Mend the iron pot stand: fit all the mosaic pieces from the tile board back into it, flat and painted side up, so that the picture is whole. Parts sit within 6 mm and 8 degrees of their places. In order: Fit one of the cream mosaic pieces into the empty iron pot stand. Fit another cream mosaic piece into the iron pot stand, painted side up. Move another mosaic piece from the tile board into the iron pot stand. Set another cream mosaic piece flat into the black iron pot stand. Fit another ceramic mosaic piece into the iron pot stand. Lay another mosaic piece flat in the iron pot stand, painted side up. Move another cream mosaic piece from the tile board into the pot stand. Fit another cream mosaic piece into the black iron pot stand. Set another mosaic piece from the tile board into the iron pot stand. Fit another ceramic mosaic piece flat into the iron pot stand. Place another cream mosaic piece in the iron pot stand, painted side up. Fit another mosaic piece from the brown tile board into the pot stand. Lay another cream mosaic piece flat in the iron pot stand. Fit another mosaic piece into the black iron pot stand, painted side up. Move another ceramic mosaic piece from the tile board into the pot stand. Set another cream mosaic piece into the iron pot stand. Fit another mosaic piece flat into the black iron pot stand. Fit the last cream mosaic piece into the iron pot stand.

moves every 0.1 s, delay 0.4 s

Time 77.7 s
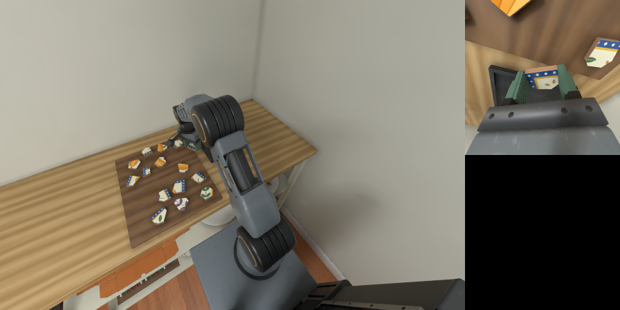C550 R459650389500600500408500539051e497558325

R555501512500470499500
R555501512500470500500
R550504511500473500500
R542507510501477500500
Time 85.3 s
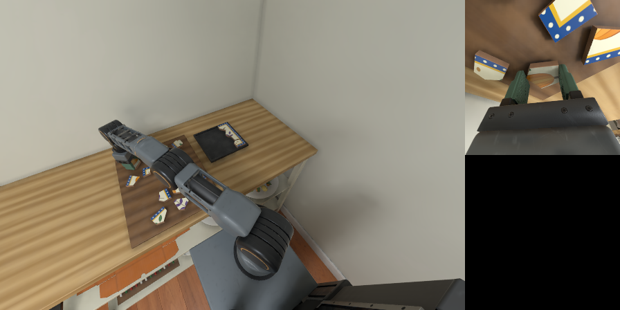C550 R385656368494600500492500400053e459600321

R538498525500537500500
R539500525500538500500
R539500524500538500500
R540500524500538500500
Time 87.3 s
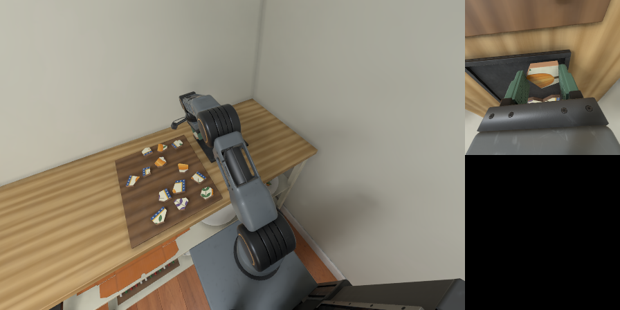C550 R463650411506600503453500588053e495573337

R527507513500529500500
R520507509500521500500
R512505505500513500500
R505503502500506500500
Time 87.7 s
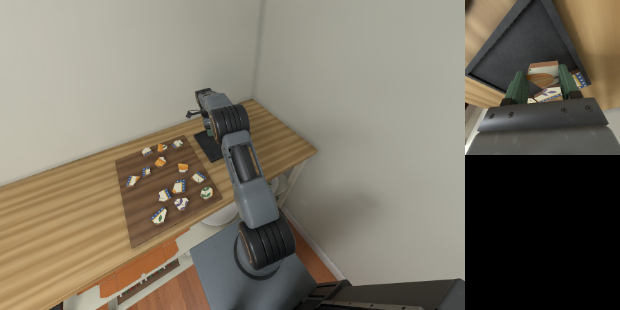C550 R476650417507600500499501600053e500575341

hold
hold
hold
R500504500
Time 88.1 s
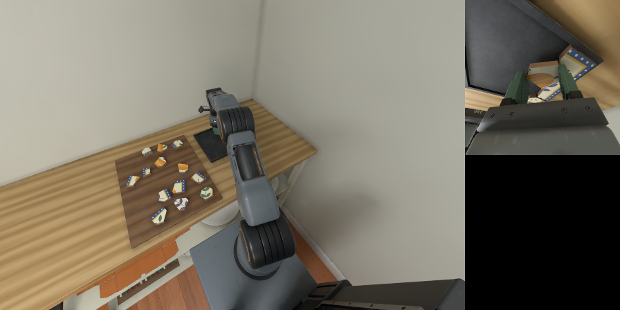C550 R485653421506600497532501595053e504579344

R500507500501501499500
R501508500
R501506501500500500500
hold
R501501501500500500510
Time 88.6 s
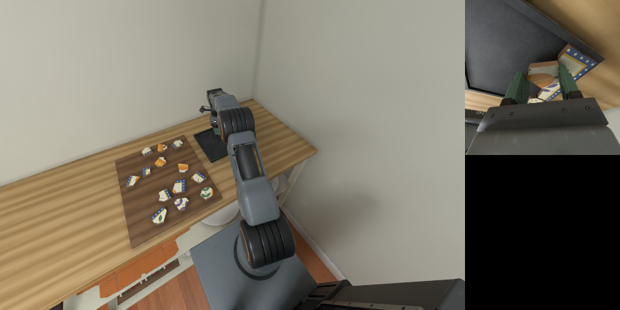C550 R485654421506600497532501595053e504579345

R501500500500500500508
hold
R500500500
hold
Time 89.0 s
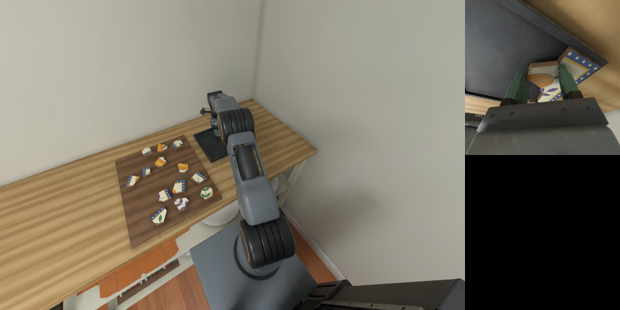C550 R486656421507600497533500594053e503580345

hold
hold
hold
R500494500
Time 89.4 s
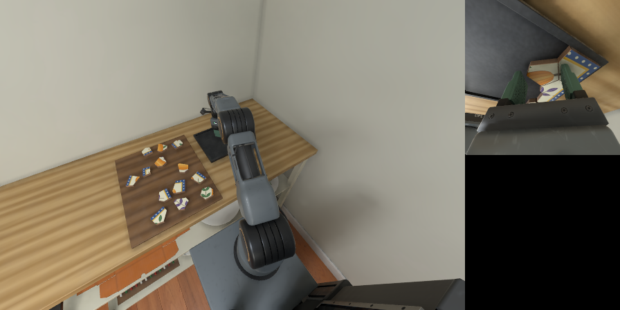C550 R486656421507600497533500594061e504580345

R500489499500500500497
R498487493500499500500
R495489484500498500500
R489491469500495501500
R484494455500493501500
R482497446500492501500
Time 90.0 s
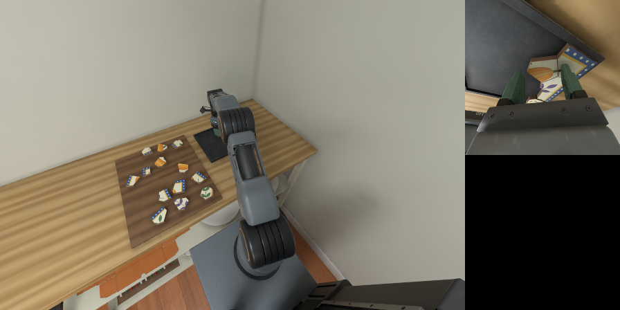C550 R486653420507600497533500595061e504578344

R481499443500491501500
R480500441500491501500
R480500440500491501500
R480500440500491501500
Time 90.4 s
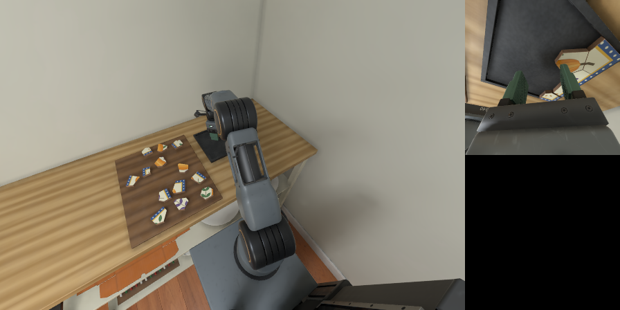C550 R480650403506600499524500597058e502563332

R480500441500491501500
R479500441499491501500
R479500440499491502500
R479500440499491502500
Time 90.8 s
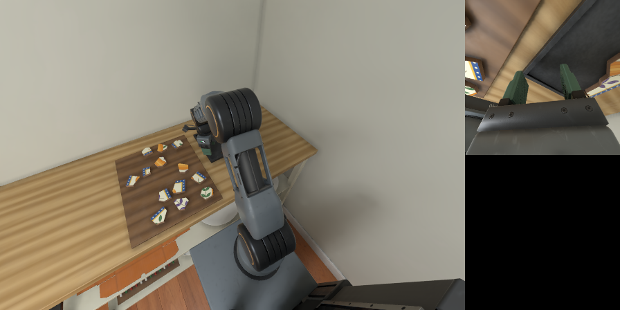C550 R473650381505600500512500599058e501553321

R480500439499491501500
R479500439499491501500
R479501440499491501500
R481503446499492501500
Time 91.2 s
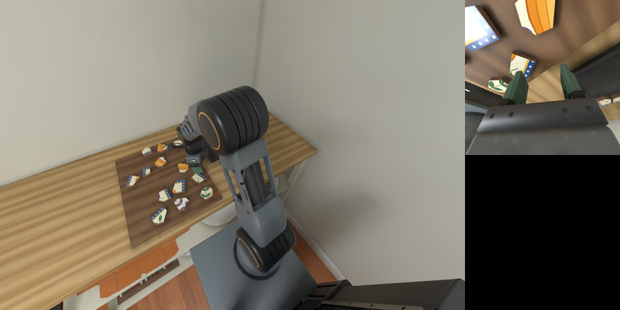C550 R463650353503600501497500600058e501544303

R484505453499493501500
R488505466499495501500
R492504479499497501500
R495502491
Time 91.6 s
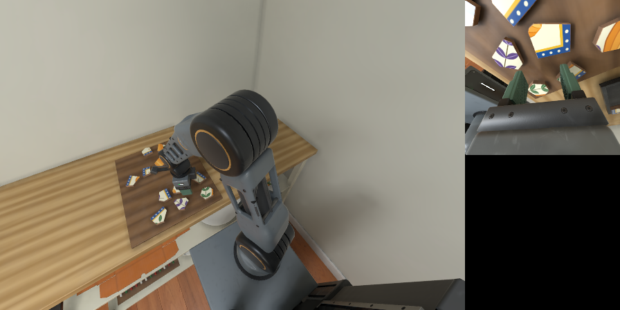C550 R455651328502600501485500599058e502541292

hold
hold
hold
R500508500500500500497
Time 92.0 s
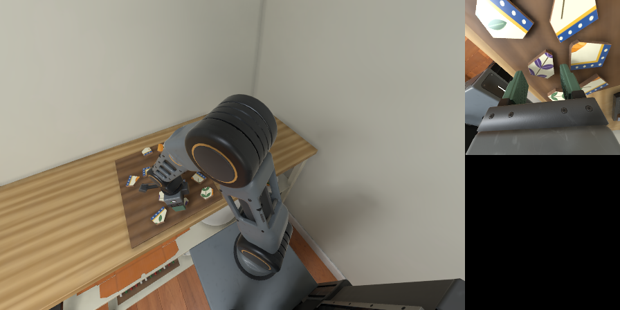C550 R452652318501600500480500598058e502541289

R500515500
R500515501
R500509501
R500505500
R500502500500500500496
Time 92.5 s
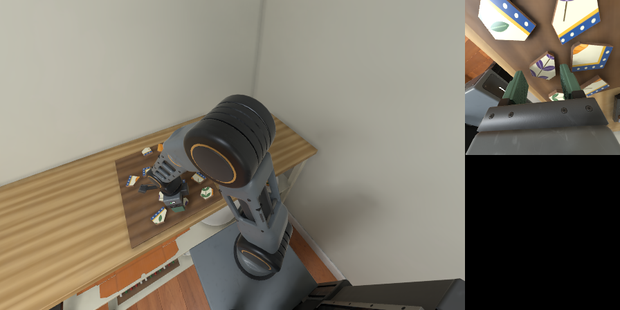C550 R452655318500600500480500598058e499542290

hold
R500500500500500500496
hold
R500500500500500500496
